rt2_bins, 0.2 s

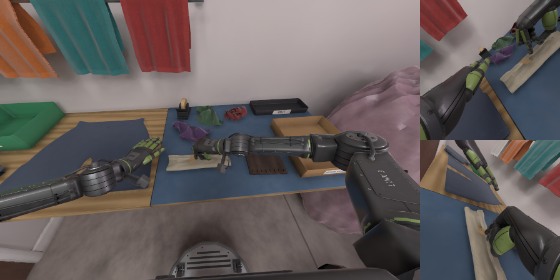R 479 36 844, 17 33 -93, 44 82 37, 0, tips 21 44 81, 18 47 124, 6 44 74, -10 40 66, -22 39 60. L 436 211 867, 29 -8 -95, -93 23 -30, 30, tips 56 -104 74, 26 -144 97, 4 -154 102, -18 -145 97, -40 -125 83. Base. Head -3 46. Camera 102 -3 1344, 69 -4 -72, -5 -100 0

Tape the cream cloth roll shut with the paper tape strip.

0 128 131 128 128 128 128 255 128 128 128 128 128 128 128 128 128 128 128 128 128 128 128 128 128 128 128 128 128 178 128 128 128 128 128 128 128 128 128 128 128 128 128 128 128 128 128 128 128 128
